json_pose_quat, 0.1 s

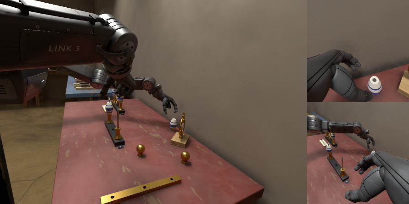R 371 -209 276, -35 44 -83, 78 63 0, 46, tips 12 10 105, 20 68 105, 5 69 105, -9 34 55, -18 32 50. L 721 86 105, 12 -49 -87, -97 -26 1, 58, tips 13 -4 105, 20 -74 105, 5 -74 105, -8 -34 56, -18 -33 50. Camera 336 -674 386, 33 91 -27, 94 -32 7
{"right": {"position": [0.371, -0.209, 0.276], "rotation": [0.264, -0.411, -0.863, -0.128], "gripper": 0.046, "thumb": [0.012, 0.010, 0.105], "index": [0.020, 0.068, 0.105], "middle": [0.005, 0.069, 0.105], "ring": [-0.009, 0.034, 0.055], "little": [-0.018, 0.032, 0.050]}, "left": {"position": [0.721, 0.086, 0.105], "rotation": [0.162, 0.766, -0.588, 0.203], "gripper": 0.058, "thumb": [0.013, -0.004, 0.105], "index": [0.020, -0.074, 0.105], "middle": [0.005, -0.074, 0.105], "ring": [-0.008, -0.034, 0.056], "little": [-0.018, -0.033, 0.050]}}

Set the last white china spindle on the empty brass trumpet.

{"right": {"position": [0.372, -0.209, 0.276], "thumb": [0.013, 0.009, 0.104], "ring": [-0.009, 0.034, 0.056], "little": [-0.017, 0.032, 0.049]}, "left": {"position": [0.723, 0.084, 0.095], "rotation": [0.158, 0.767, -0.587, 0.204], "thumb": [0.013, -0.003, 0.105], "ring": [-0.008, -0.034, 0.055], "little": [-0.018, -0.032, 0.050]}}
